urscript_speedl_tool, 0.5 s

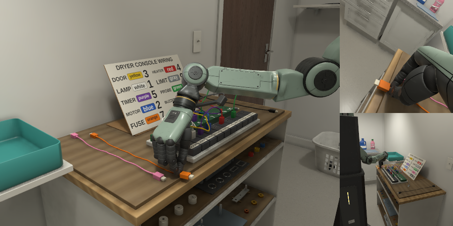R 19 384 666, 7 100 -6, -66 0 -75, 0, tips 20 50 147, 23 62 149, 8 52 87, -13 48 78. Base. Camera 1267, 0 32 95, 100 0 0

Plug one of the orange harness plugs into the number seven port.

speedl(in_tool([0.064, 0.000, 0.022, 0.00, 0.00, 0.00]), a=5)
rq_move(255)
set_thumb([-0.001, -0.019, 0.007])
set_index([-0.003, 0.018, 0.007])
set_middle([-0.002, 0.003, 0.009])
set_ring([0.000, 0.000, 0.007])
set_base([0.000, 0.000, 0.000])
